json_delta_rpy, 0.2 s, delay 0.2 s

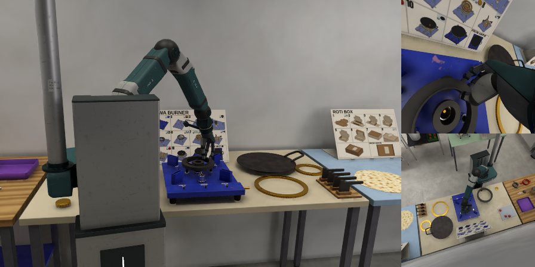R 391 -438 920, -21 19 -96, 63 -72 -28, 18, tips 14 30 124, 30 63 125, 3 63 125. Base. Camera -1115 62 1464, 92 -29 -26, -29 -96 3

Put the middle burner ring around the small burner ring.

{"arm": {"grip": 0.03, "thumb": {"thumb_x": 1.5, "thumb_y": -0.5, "thumb_z": -0.2}, "index": {"index_x": -1.1, "index_y": -4.7, "index_z": -2.6}, "middle": {"middle_x": -0.5, "middle_y": -1.0, "middle_z": -0.5}}}
